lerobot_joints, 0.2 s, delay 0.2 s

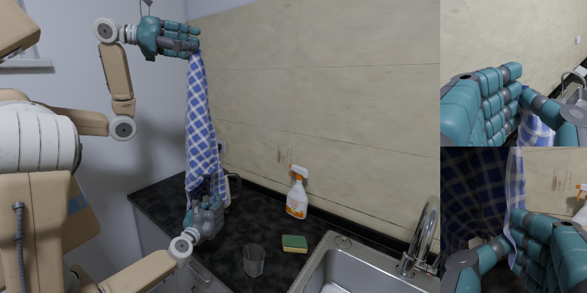R joints -18 -4 99 109 -21 -23, 523 -189 994, 97 23 0, 23 -97 0, 0, tips 0 -12 180, 43 5 183, 14 5 183, -14 5 183, -43 5 183. L joints 73 -4 116 26 -99 86, 543 -107 1601, 69 -70 -17, -72 -65 -26, 0, tips 0 22 176, 43 2 181, 14 2 181, -14 2 181, -43 2 181. Torso joints 672. Camera -59 -652 1515, 76 55 -34, 58 -81 -3
{"right_j1.pos": -17.7, "right_j2.pos": -3.9, "right_j3.pos": 99.4, "right_j4.pos": 109.0, "right_j5.pos": -20.5, "right_j6.pos": -23.1, "right_grip.pos": 0, "right_thumb_x.pos": 0.0, "right_thumb_y.pos": -12.4, "right_thumb_z.pos": 179.7, "right_index_x.pos": 42.7, "right_index_y.pos": 5.3, "right_index_z.pos": 183.1, "right_middle_x.pos": 14.2, "right_middle_y.pos": 5.4, "right_middle_z.pos": 183.1, "right_ring_x.pos": -14.2, "right_ring_y.pos": 5.4, "right_ring_z.pos": 183.1, "right_little_x.pos": -42.7, "right_little_y.pos": 5.3, "right_little_z.pos": 183.1, "left_j1.pos": 72.5, "left_j2.pos": -3.9, "left_j3.pos": 116.4, "left_j4.pos": 26.3, "left_j5.pos": -98.8, "left_j6.pos": 85.6, "left_grip.pos": 0, "left_thumb_x.pos": 0.0, "left_thumb_y.pos": 22.5, "left_thumb_z.pos": 176.4, "left_index_x.pos": 42.7, "left_index_y.pos": 1.6, "left_index_z.pos": 181.4, "left_middle_x.pos": 14.2, "left_middle_y.pos": 1.6, "left_middle_z.pos": 181.4, "left_ring_x.pos": -14.2, "left_ring_y.pos": 1.5, "left_ring_z.pos": 181.4, "left_little_x.pos": -42.7, "left_little_y.pos": 1.6, "left_little_z.pos": 181.3, "t1.pos": 672.1}

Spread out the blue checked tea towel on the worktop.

{"right_j1.pos": -18.0, "right_j2.pos": -2.5, "right_j3.pos": 102.9, "right_j4.pos": 98.8, "right_j5.pos": -19.2, "right_j6.pos": -15.3, "right_grip.pos": 0, "right_thumb_x.pos": 0.0, "right_thumb_y.pos": 13.1, "right_thumb_z.pos": 165.5, "right_index_x.pos": 42.7, "right_index_y.pos": -5.5, "right_index_z.pos": 177.6, "right_middle_x.pos": 14.2, "right_middle_y.pos": -5.5, "right_middle_z.pos": 177.6, "right_ring_x.pos": -14.2, "right_ring_y.pos": -5.5, "right_ring_z.pos": 177.6, "right_little_x.pos": -42.7, "right_little_y.pos": -5.6, "right_little_z.pos": 177.6, "left_j1.pos": 71.0, "left_j2.pos": -2.9, "left_j3.pos": 119.3, "left_j4.pos": 25.2, "left_j5.pos": -100.5, "left_j6.pos": 89.2, "left_grip.pos": 0, "left_thumb_x.pos": 0.0, "left_thumb_y.pos": 7.3, "left_thumb_z.pos": 170.4, "left_index_x.pos": 42.7, "left_index_y.pos": 7.6, "left_index_z.pos": 178.4, "left_middle_x.pos": 14.2, "left_middle_y.pos": 7.6, "left_middle_z.pos": 178.4, "left_ring_x.pos": -14.2, "left_ring_y.pos": 7.5, "left_ring_z.pos": 178.4, "left_little_x.pos": -42.7, "left_little_y.pos": 7.6, "left_little_z.pos": 178.4, "t1.pos": 672.1}
